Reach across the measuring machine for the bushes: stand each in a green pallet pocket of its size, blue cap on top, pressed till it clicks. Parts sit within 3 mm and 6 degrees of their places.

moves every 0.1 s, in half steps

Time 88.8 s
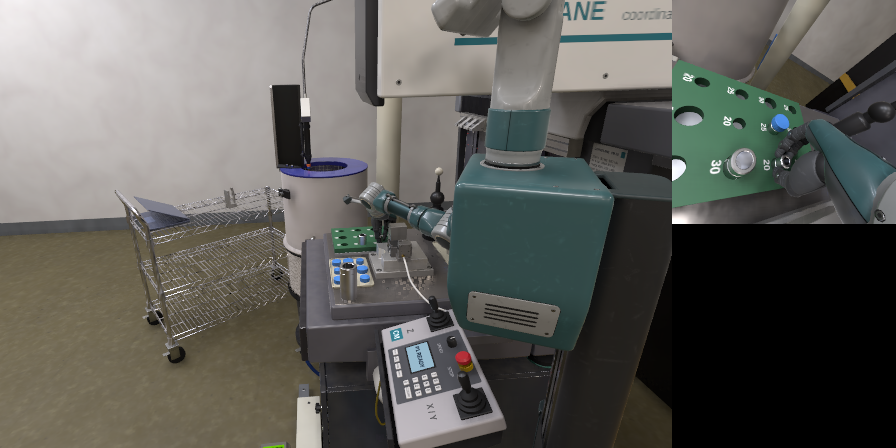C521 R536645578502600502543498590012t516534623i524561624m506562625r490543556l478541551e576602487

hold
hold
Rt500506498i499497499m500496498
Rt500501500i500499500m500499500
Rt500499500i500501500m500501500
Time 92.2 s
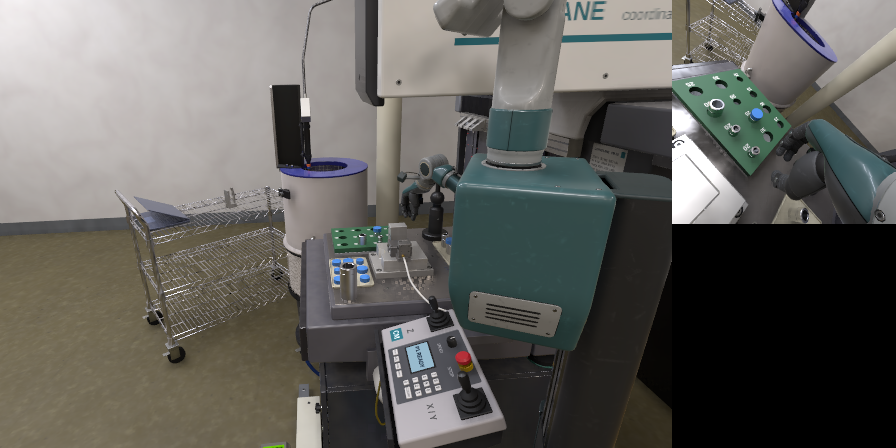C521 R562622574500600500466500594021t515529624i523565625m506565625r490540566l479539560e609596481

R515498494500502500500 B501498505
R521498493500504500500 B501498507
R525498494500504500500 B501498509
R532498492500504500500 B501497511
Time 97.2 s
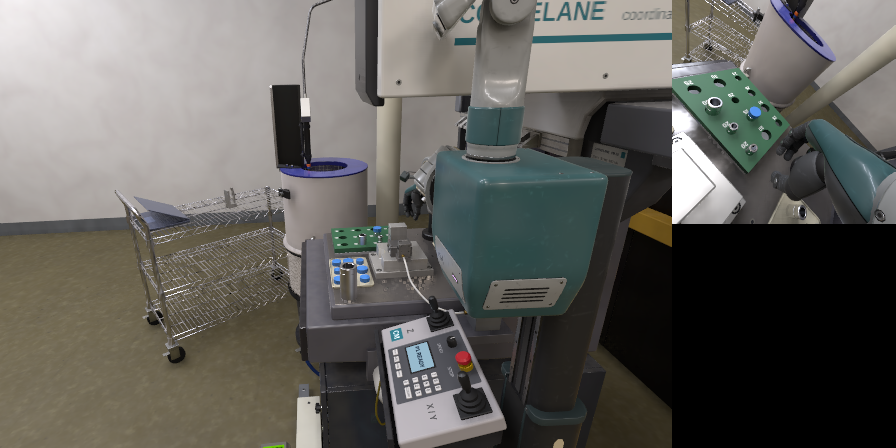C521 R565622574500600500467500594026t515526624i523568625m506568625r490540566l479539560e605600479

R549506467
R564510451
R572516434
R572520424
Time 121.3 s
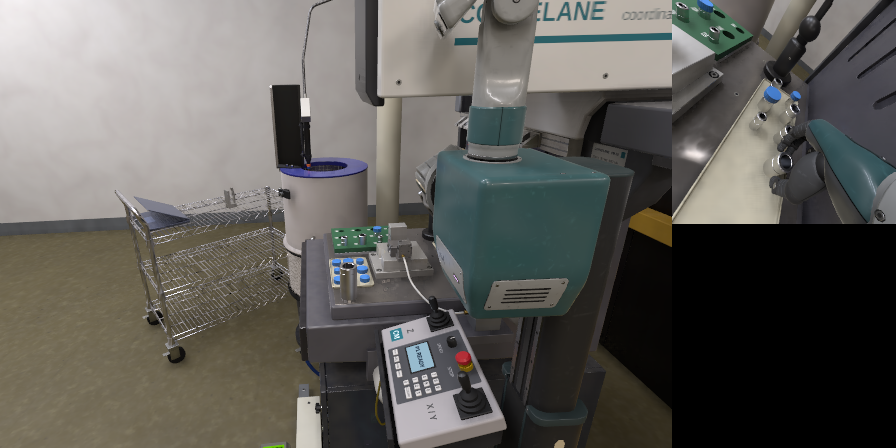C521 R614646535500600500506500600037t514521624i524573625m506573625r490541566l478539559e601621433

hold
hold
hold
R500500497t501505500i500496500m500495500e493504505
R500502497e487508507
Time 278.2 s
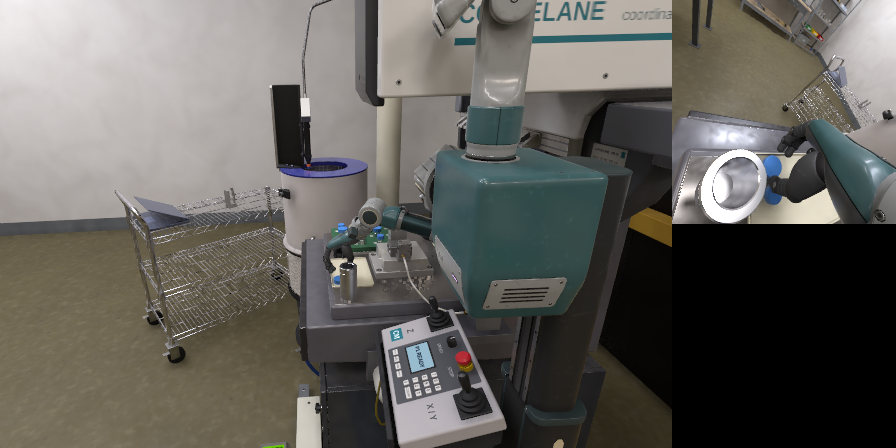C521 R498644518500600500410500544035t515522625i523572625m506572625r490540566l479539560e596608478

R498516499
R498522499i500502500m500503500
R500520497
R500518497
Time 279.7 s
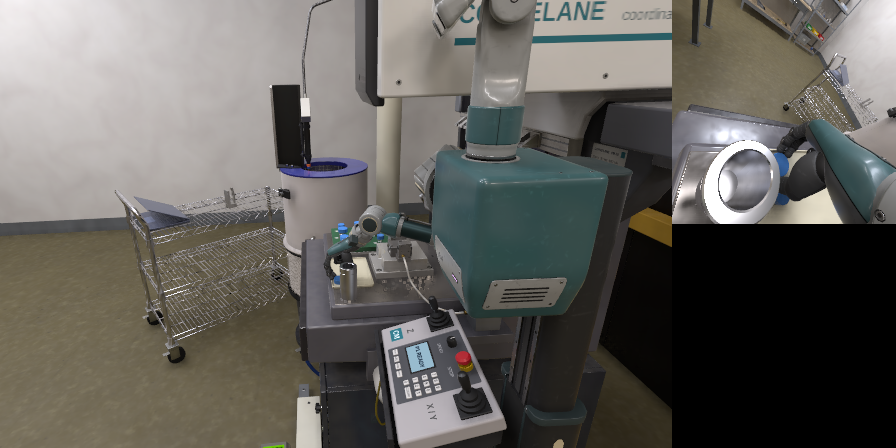C521 R498650518500600500410500544032t515524625i524571625m506571625r490540566l479539560e596610476

R500498497t501511497i500495499m500496498r500500497l501500497
R500484497t501513497i499494499m500495498
R500466497m500494499r500500497l501501497
R498438499t501509498i499494499r500500497l501501497
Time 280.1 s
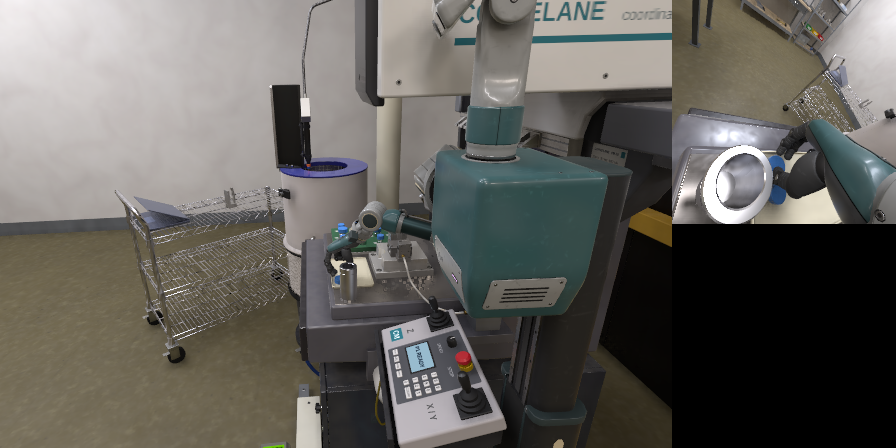C521 R498645518500600500410500544015t516535622i523565624m506566624r490540562l479539556e597609477

R500420503t499492502i501502501m500501502r500500502l500500502
R503418515500502500500r500501504l500500504
R509436525498504499500t499491502
R506466518498504499500m500501500r500500502l500500502
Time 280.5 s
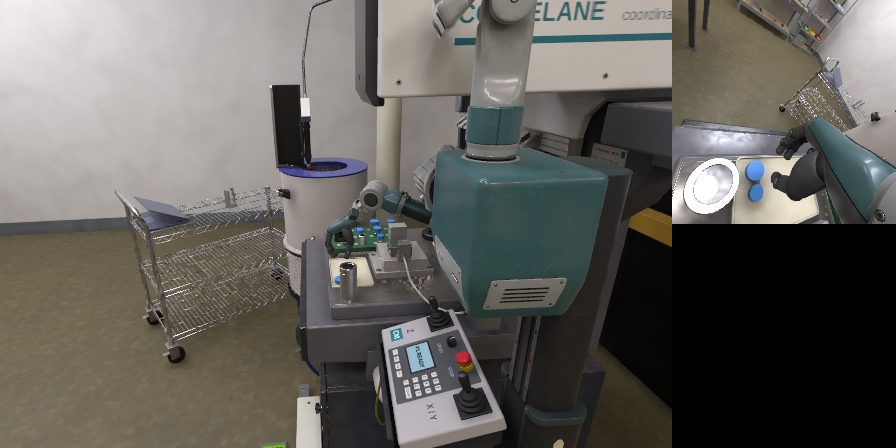C521 R500631521500600500411500545026t515526624i524567625m506567625r490541565l479539560e596605482

hold
hold
R495510486500498500500t500498500i500503500m500503500
R492522478t500493500i500508500m500508500
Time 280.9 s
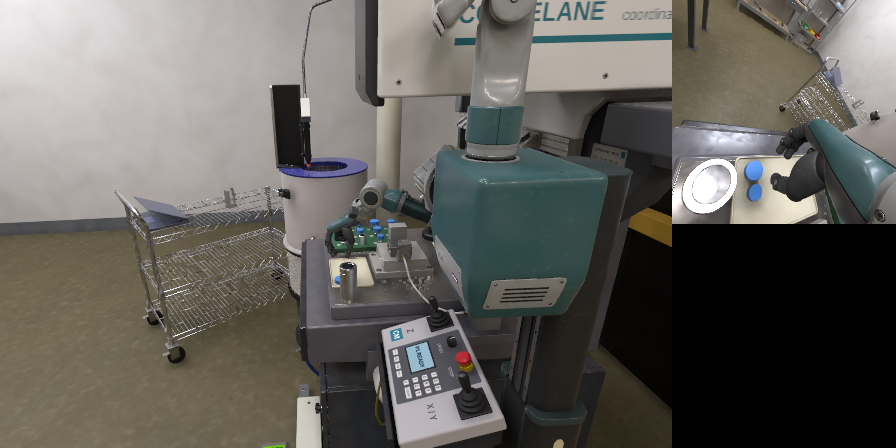C521 R499632520500600500411500545029t515525624i524569626m506569625r490540566l479539560e596604483

R493544477500496500500m500507500
R495556483
R497554490502498501500
R498538496
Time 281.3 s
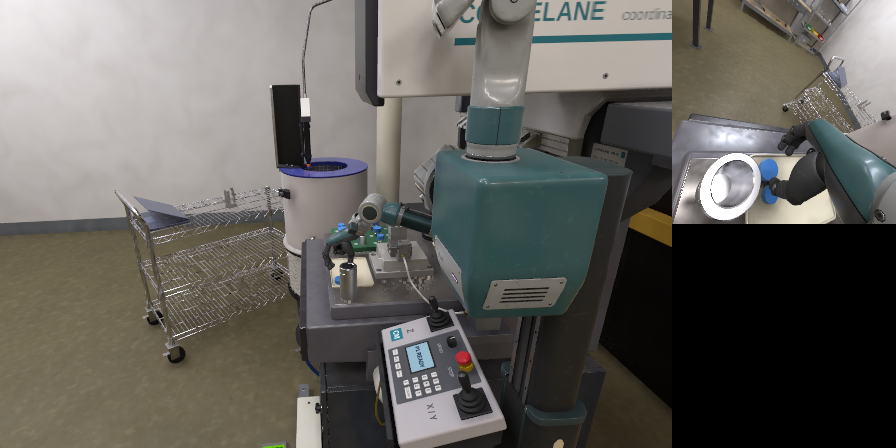C521 R498642518500600500410500544041t515519624i524575626m506575625r490540566l479539560e596607479

R498522499
hold
R500502497
hold
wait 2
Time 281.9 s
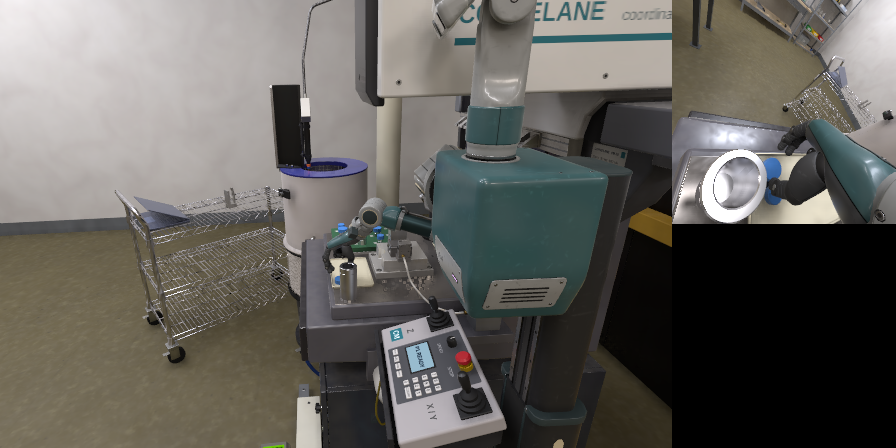C521 R498644518500600500410500544041t515519624i524575626m506575625r490540566l479539560e596608478

R502508497500500503500
R507518495503500505500
R507524495
R502524497
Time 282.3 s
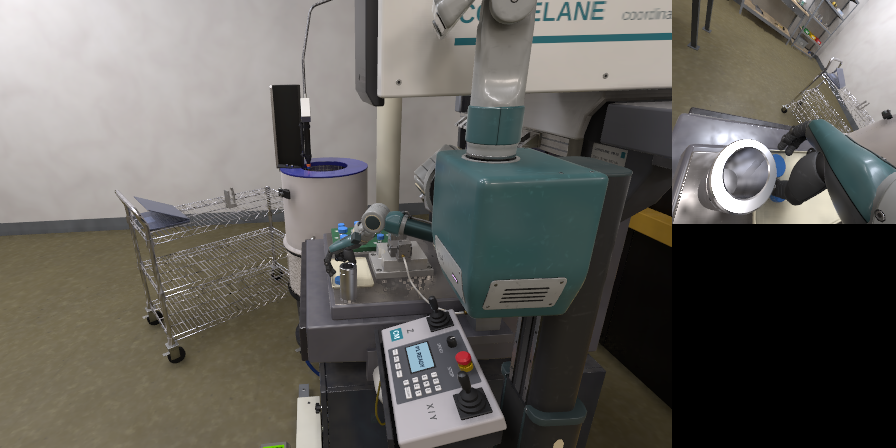C521 R499647517497600502410497544041t515519624i524575626m506575625r490540566l479539560e598610475

R498520499
R498516499
R500508497
R501506498
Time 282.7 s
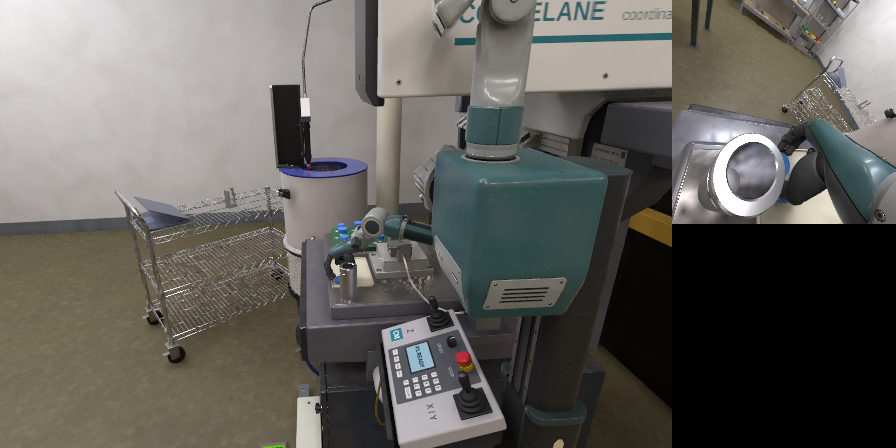C521 R499650517497600502410497544041t515519624i524576625m506575625r490540566l479539560e598610474

hold
hold
R500502497500500500500
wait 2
R500500500t500505500i500495500m500495500
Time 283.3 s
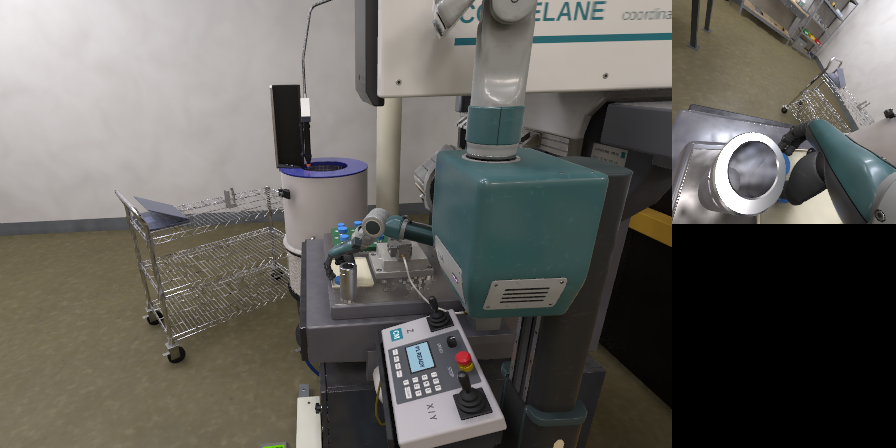C521 R499650517497600502410496544041t515519624i524575625m506575625r490540566l479539560e598611473

hold
Rt500505500i500495500m500495500
R500500497t500501500i500499500m500499500
Rt501505499i499497499m500498499r500500499l500500499
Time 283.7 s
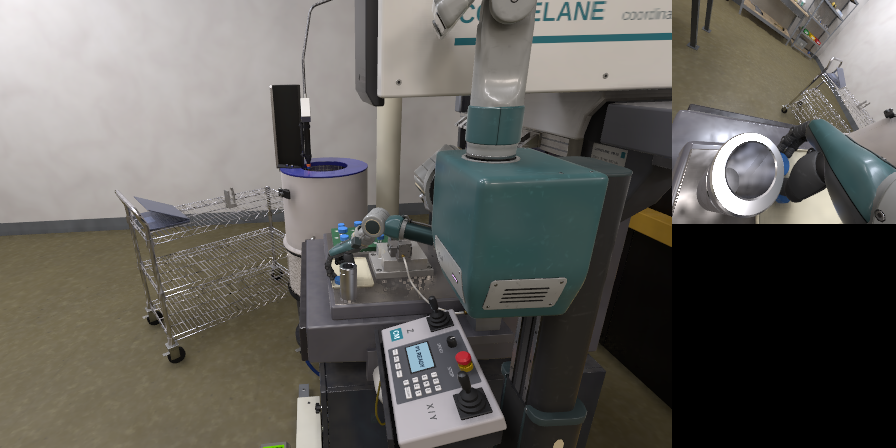C521 R499650518497600502410496544033t515523624i524572626m506571625r490540566l479539560e598610473

Rt501510498i499495499m500495498r500500497l500500497
Rt501512497i499494499m500494498l501500497
R500496497r500500497
R500484497i500494499m500493499r500500497l501501497
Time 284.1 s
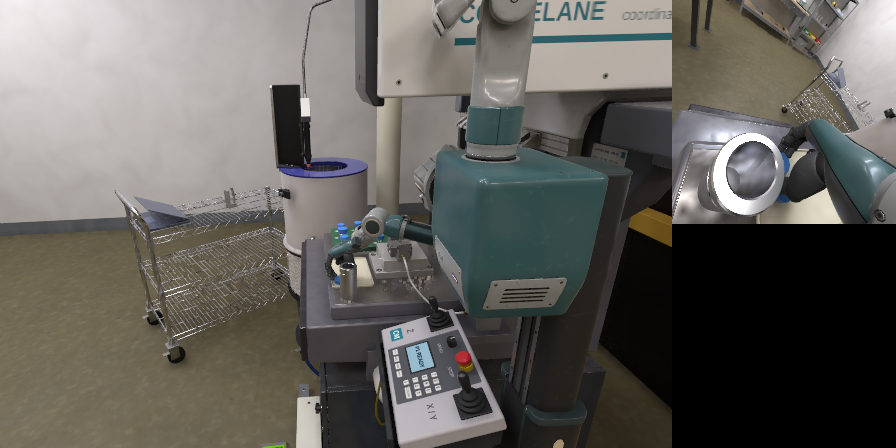C521 R499650517497600502410497544029t515526624i523571625m506570625r491540562l479539557e598610474

R500466497t500510498m500493498
R498440499r499500497
R500418500r499500497l500500498
R505416514500502500500
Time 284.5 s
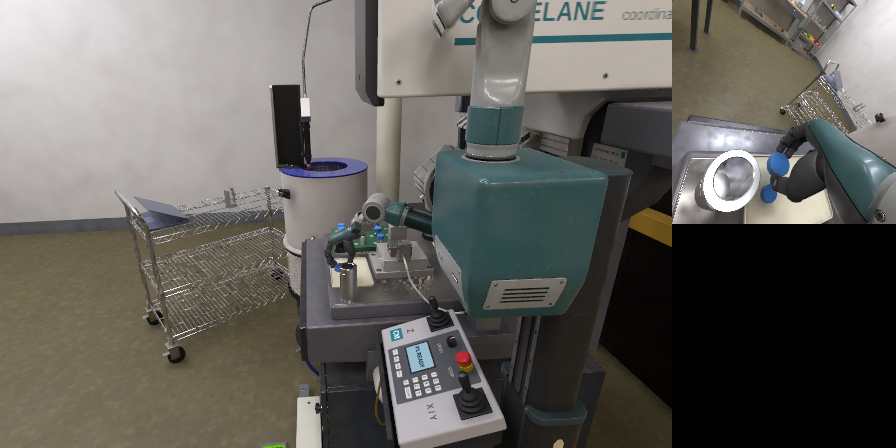C521 R499637518497600502410496544029t515525624i524570625m506569625r490540559l479540554e598608477

R511430531500508500500r500501497l500500498
R520452562498518499500
R527470585498530499500
R531486593498536499500t500512497r500501499l500501499
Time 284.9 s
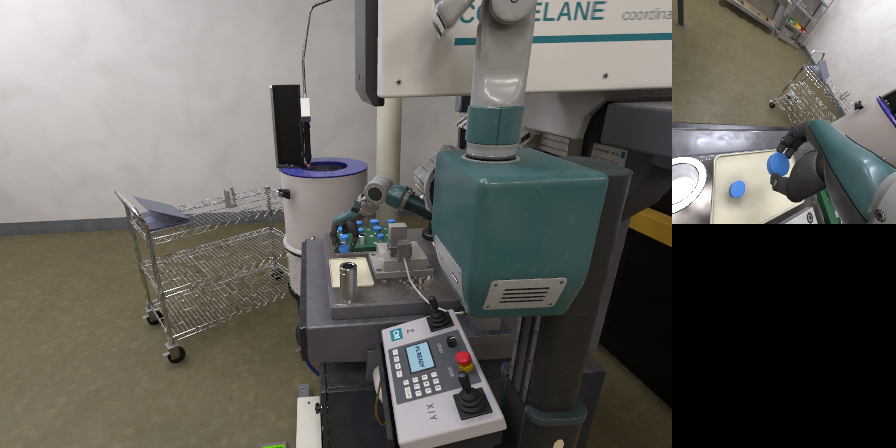C521 R504628531497600501418497557029t515525624i524570625m506569625r490541557l479540552e597604482

R529494589501538498500
R529496583501538498500
R527498579501540498500r500502499l500501499
R527498579500540497500
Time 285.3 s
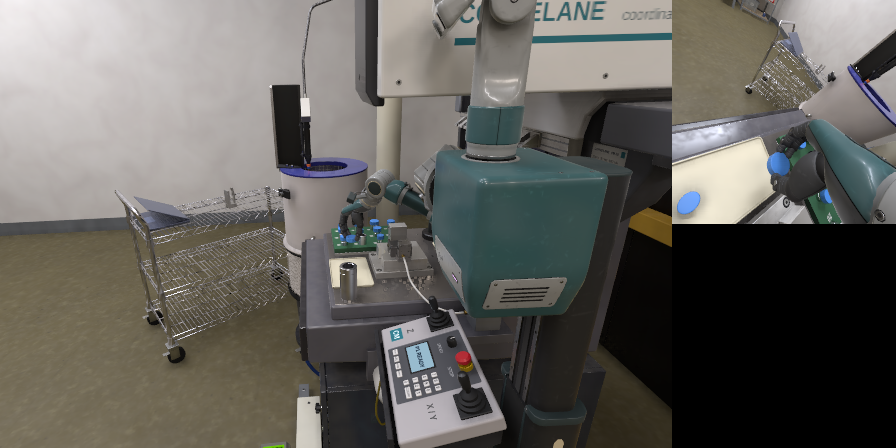C521 R510628549498600501436498577029t515525624i524570625m506569625r490543556l478542551e593604485

R527498582500538497500
R529498586501538498500
R531500587501538498500e473486532
R529500583501532498500e473482532
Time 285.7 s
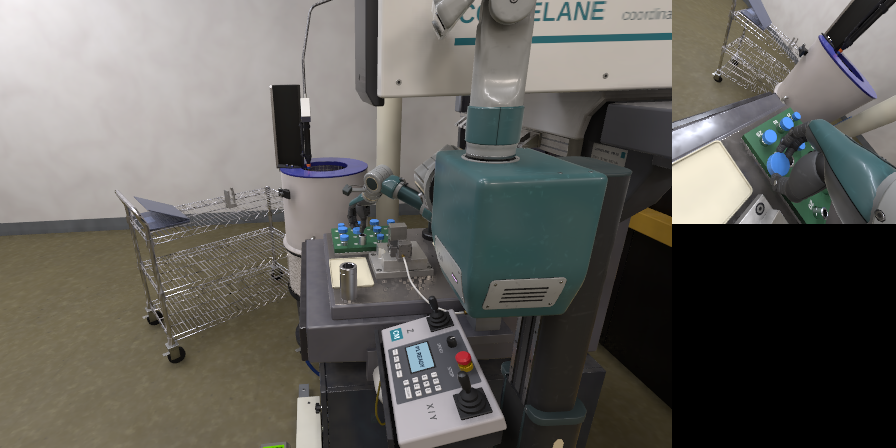C521 R516628566500600500458500591029t515525624i524570625m506569625r490543556l478542551e588603490

R524502573501524498500e475482529
R518506552501514498500
R513508533500508500500
R506506515
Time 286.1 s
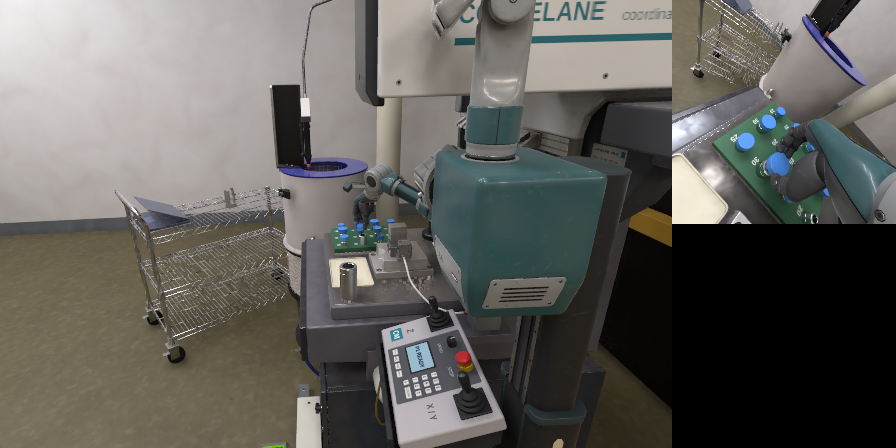C521 R520630577500600499467501594029t515525624i524570625m506569625r490543556l478542551e584600494

hold
hold
hold
hold
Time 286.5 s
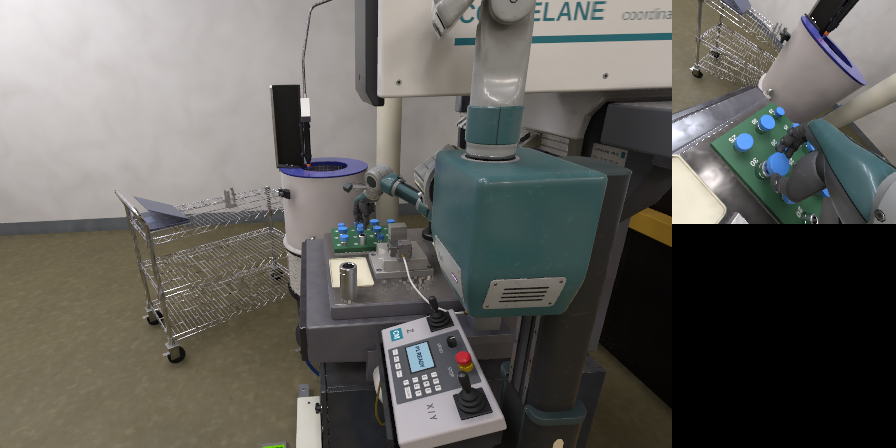C521 R520630577500600500467500594029t515525624i524570625m506569625r490543556l478542551e584600495

R500516497
R500528497
R500530497
R500520497
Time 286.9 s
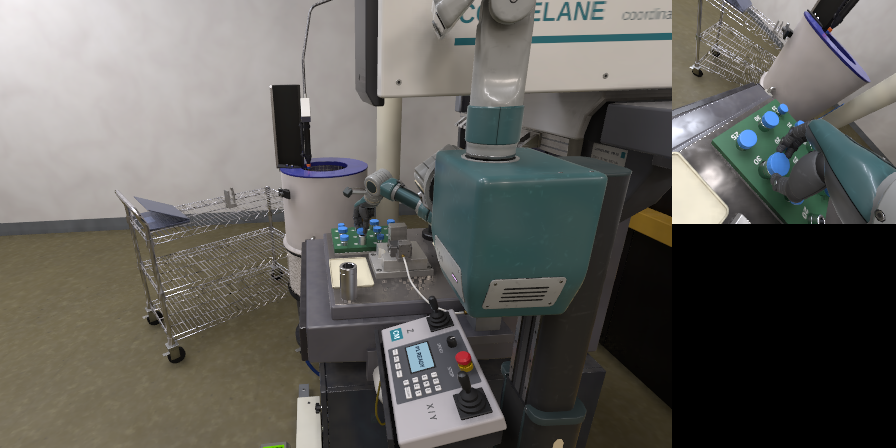C521 R520635577500600500467500594029t515525624i524570625m506569625r490543556l478542551e584602494

R500516497t502511498
R501514498
R500512497
R501512496
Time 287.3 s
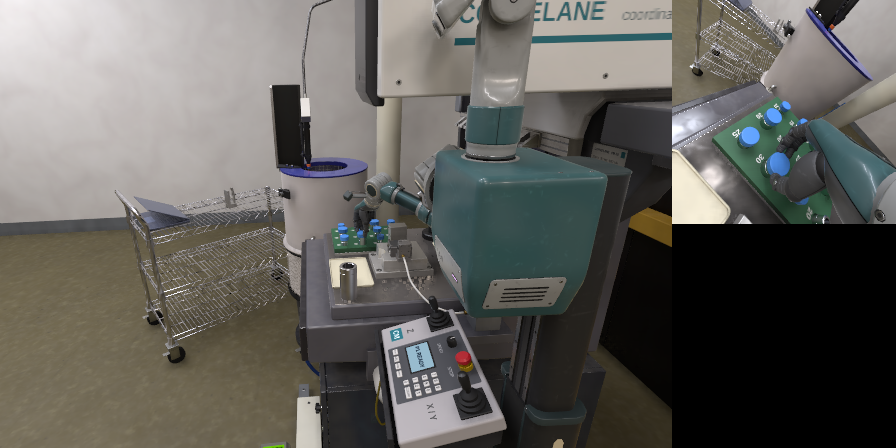C521 R520638577500600500467500594029t516525624i524570625m506569625r490543556l478542551e584603493

R500508497
hold
hold
Rt500512497m500495499
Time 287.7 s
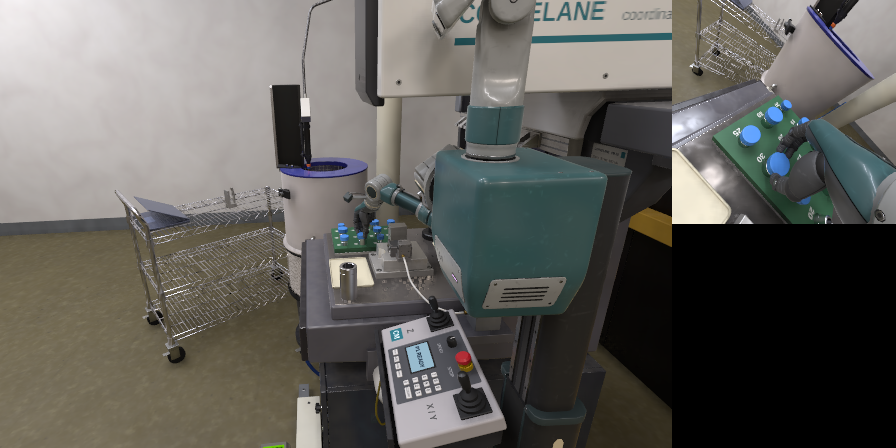C521 R520638577500600500467500594029t516525624i524570625m506569625r490543556l478542551e584603492

hold
hold
Rt500506499i500498500m500497499
Rt501500500i500499500m500499500
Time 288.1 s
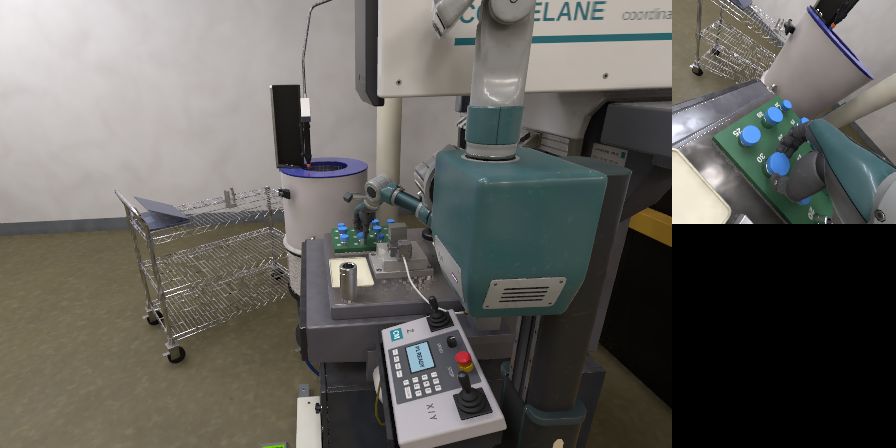C521 R520638577500600500467500594030t515525624i524570625m507570625r490543556l478542551e584603492

Rt501499500i500501500m500501500
Rt501498500i500502500m500501500
Rt500498500i500503500m500502500
Rt500498500m500502500
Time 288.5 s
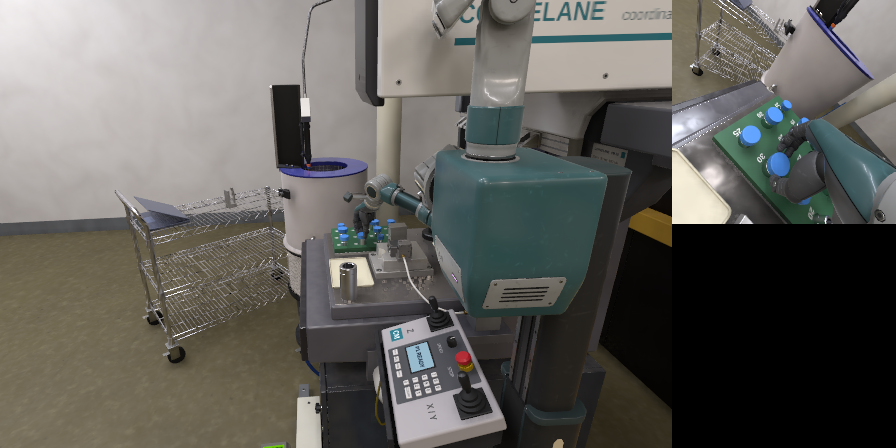C521 R520638577500600500467500594034t516523624i524572625m507572625r490543556l478542551e584603493

hold
Rt500498500r500499501l500500501
R499492494r500498504l500498504
R499482489m500501500l500499503
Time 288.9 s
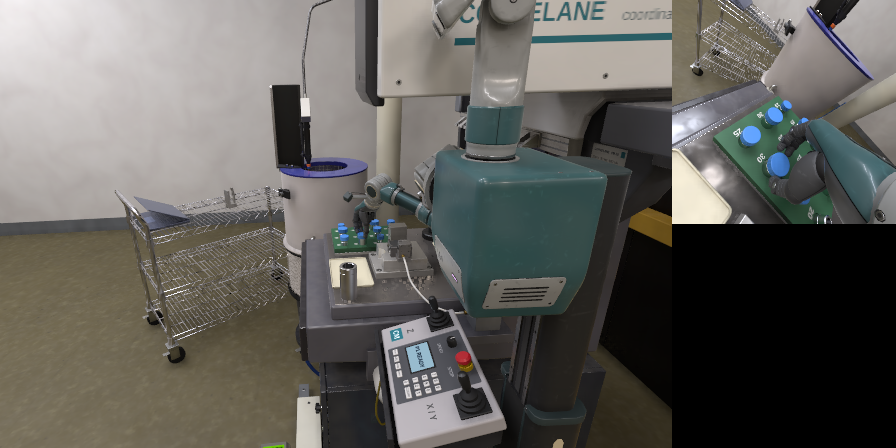C521 R520637576500600500467500594037t515521624i524573625m507573625r490542558l478541553e584603492

R495474471501494498500r500498506l500499504
R492474448500484500500i499500500l500500503
R489478436500474500500r500499504
R489486436500468500500r500500504l501499503
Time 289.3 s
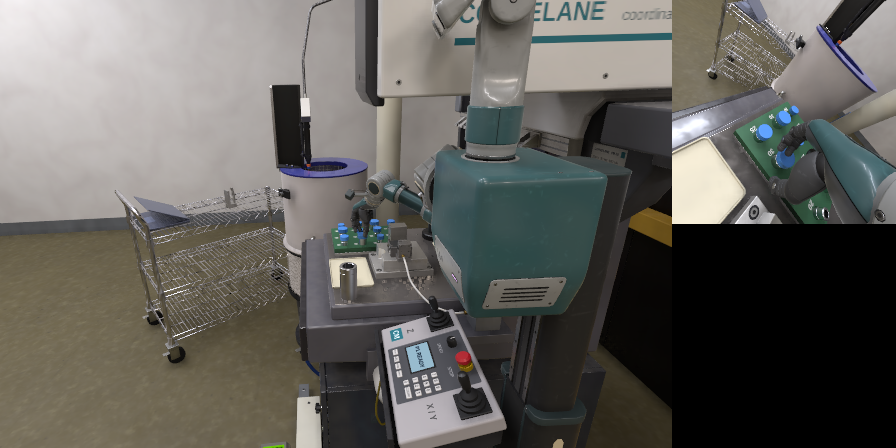C521 R518633567500600501455500589038t515520624i523573625m507574625r490540563l478540557e588603490

R488494440500464500500l501499503
R489498443497462500500
R488500440497462500500
R488498435500462500500e528492487
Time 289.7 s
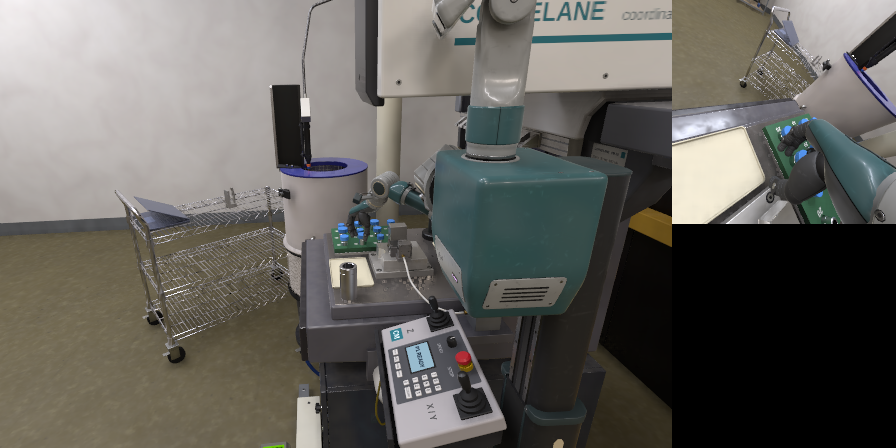C521 R516632555500600500434500575038t515520624i523573625m507574625r490540566l479539559e593603486

R486500423500468500500
R483500408500480500500
R480500396497490500500
R478500389
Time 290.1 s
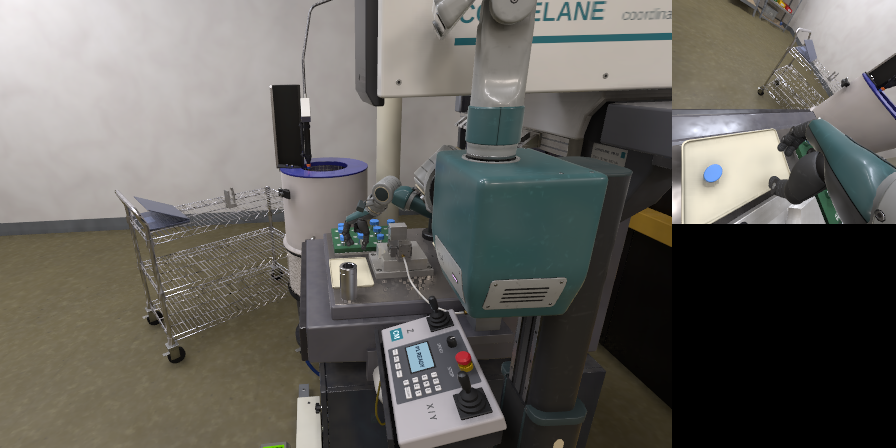C521 R512632537500600500424500565038t515520624i523573625m507574625r490540566l479539559e599604480

R480506393
R481518401500500500500
R486532423
R490544454
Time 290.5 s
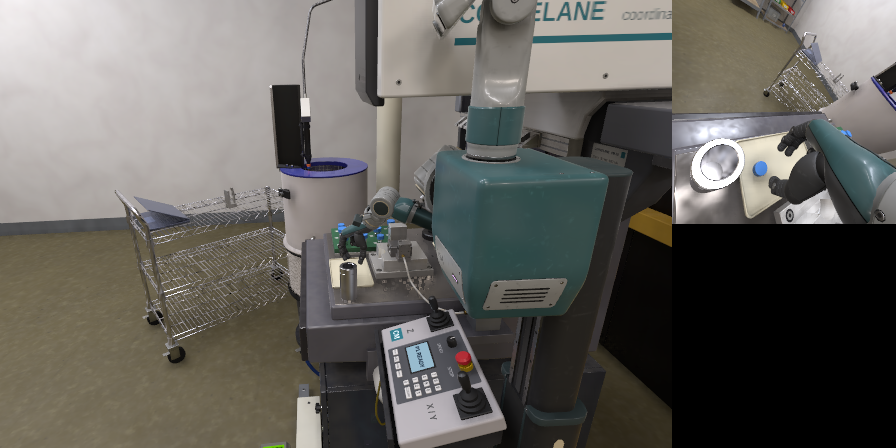C521 R509637519500600501424500565038t515520624i523573625m507574625r490540566l479539559e601609472

R496548479
R499540494
R500526497
R498512499
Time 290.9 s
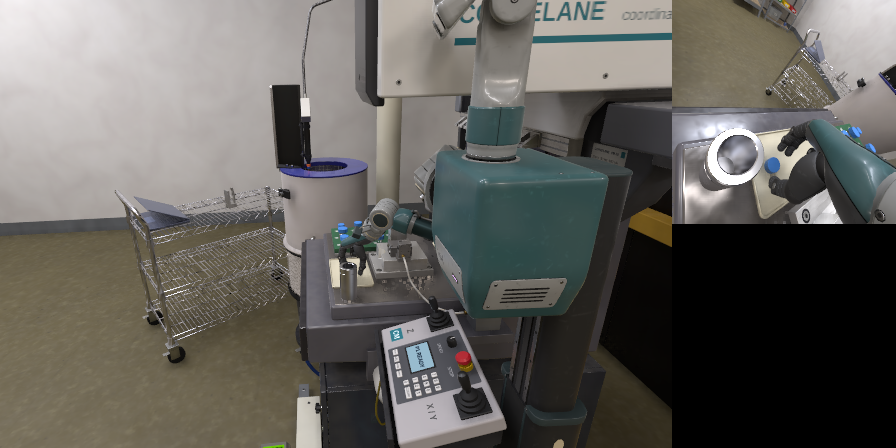C521 R509644518500600500424500565038t515520624i523573625m507574625r490540566l479539559e601611468

hold
hold
R500500497
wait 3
R496508502t500501500i500499500m500499500
R496518505t500505499i500497499m500497499r500500499l500500499
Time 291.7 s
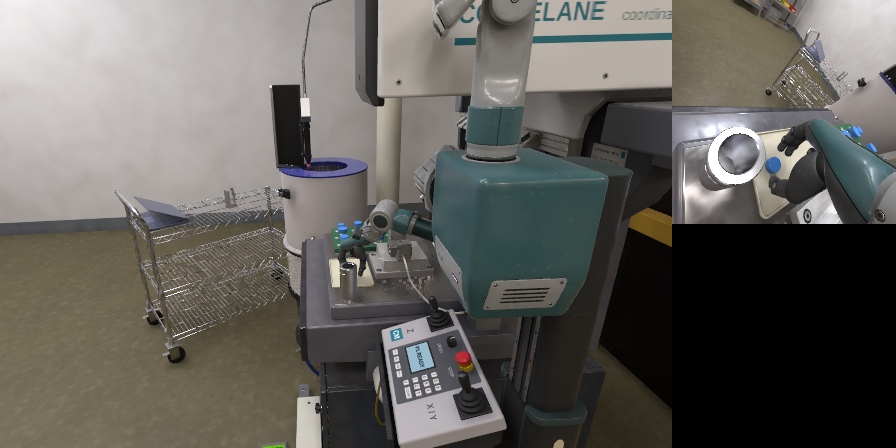C521 R509645518500600500424500565038t515520624i523573625m507574625r490540566l479539559e601612468

R495524503t500502500i500498500m500498500r499500500l500500501
R497524500t500502500l501500500
R500520497t500506500i500497500m500497500r500500499l501500499
R500514497t499500500i500499500m500499500r501500500l501500500
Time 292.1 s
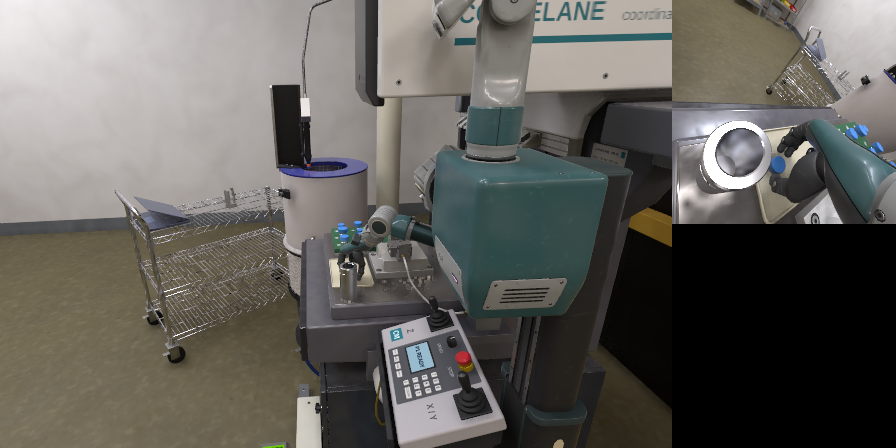C521 R508649519500600500424500565032t516524624i523571625m507571625r490540566l479539559e601613467

Rt500505499i500497499m500497499r500500499l500500499
Rt500497500i500501500m500501500r500500501l500500501
R501500498
Rm500501501
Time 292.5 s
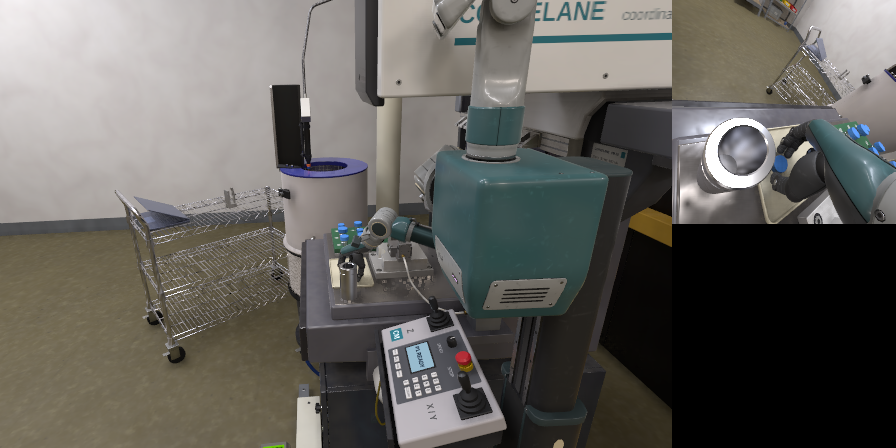C521 R508650519500600500424500565030t515525624i523570625m507570625r490540566l479539559e601613466

hold
R498500499
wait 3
Rt500504501i500496501m500494500
R498500496
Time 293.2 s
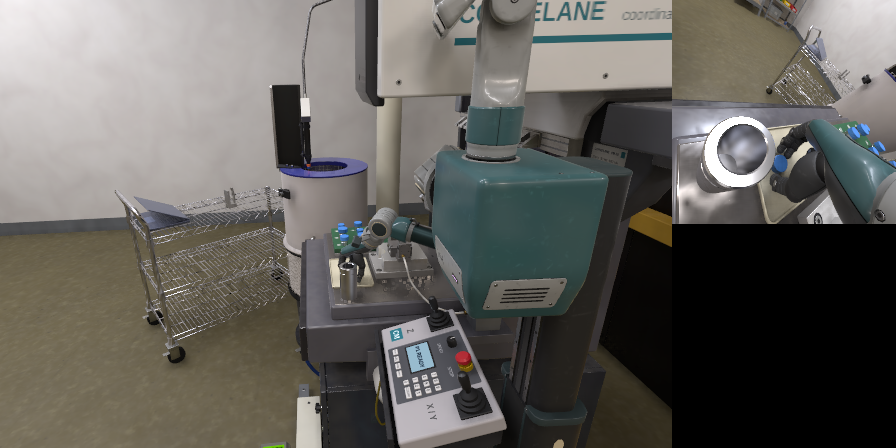C521 R508651519500600500424500565028t515525624i523569626m507568626r490540566l479539560e601613466

Rt500504500i500495500m500494500
Rm500498499
Rt500507499i500495499m500497499r500500499l500500499
Rt500511497i500494498m499495498r500500497l500500497
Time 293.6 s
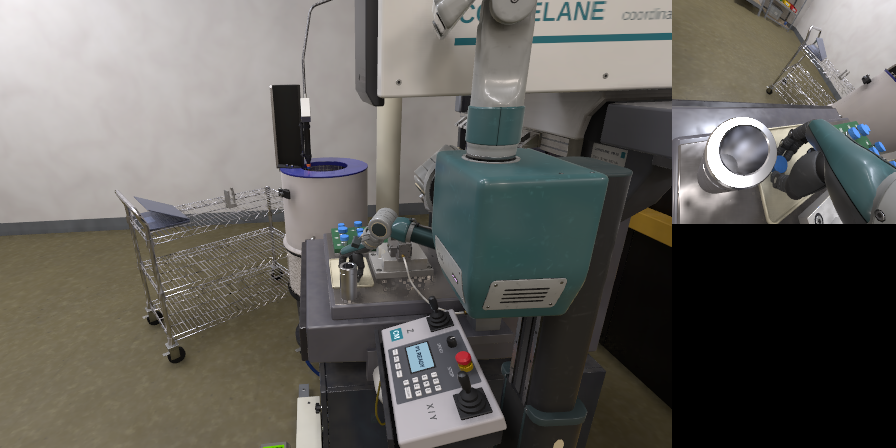C521 R508651518500600500424500565021t515528624i524564625m507564625r490540566l479539559e600613466

Rt500509498i500495499
R498498499t501509498r500500497
R498486499m500495498r500500497l501501498
R498470499t501509498i499495499r500500497l501501498
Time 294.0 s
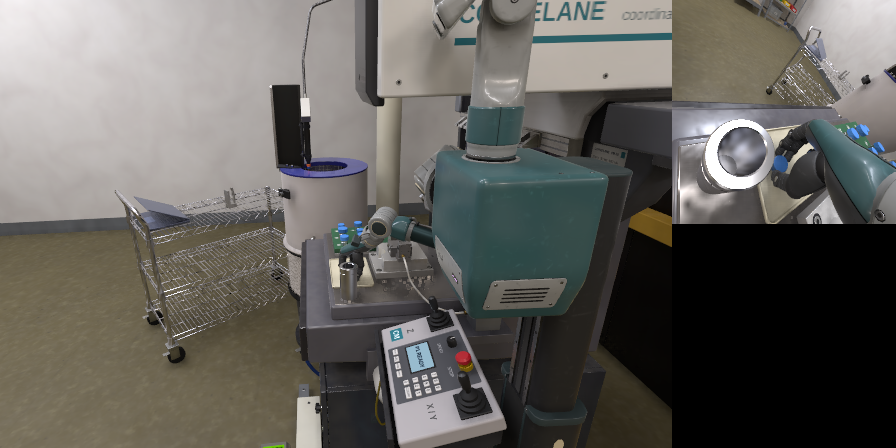C521 R508649519500600500424500565019t515529624i524564625m506564625r490540562l479540556e600613466

R500444497r500500497l501501498
R502426501r500500497l500500498
R503424515500504500500
R506438535500510500500t501508498m500496499r500501497l500500498
